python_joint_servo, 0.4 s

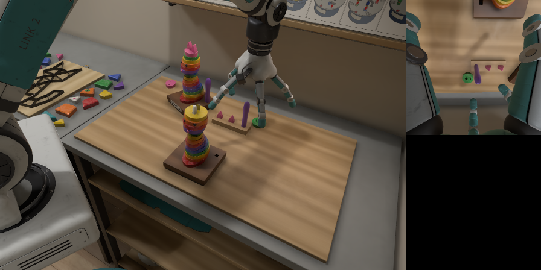R joints -5 33 89 1 58 -58, 646 62 133, -1 2 -100, 47 88 2, 151, tips 0 -119 127, 111 -36 130, 39 53 146, -39 53 146, -109 -36 131. Torso joints 677. Base. Camera 157 -409 570, 44 62 -65, 83 -56 3
arm.servo_j([-0.095, 0.575, 1.559, 0.025, 1.009, -1.004])
arm.gripper.move(0.151)
arm.move_thumb(0.000, -0.119, 0.127)
arm.move_index(0.111, -0.036, 0.130)
arm.move_middle(0.039, 0.053, 0.146)
arm.move_ring(-0.039, 0.053, 0.146)
arm.move_little(-0.109, -0.036, 0.131)
torso.move(0.677)
base.move(0.000, 0.000, 0.000)

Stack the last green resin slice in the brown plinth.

arm.servo_j([-0.046, 0.792, 1.379, 0.050, 0.955, -1.206])
arm.move_thumb(0.000, -0.118, 0.127)
arm.move_index(0.111, -0.037, 0.129)
arm.move_middle(0.038, 0.053, 0.146)
arm.move_ring(-0.038, 0.053, 0.146)
arm.move_little(-0.111, -0.037, 0.129)
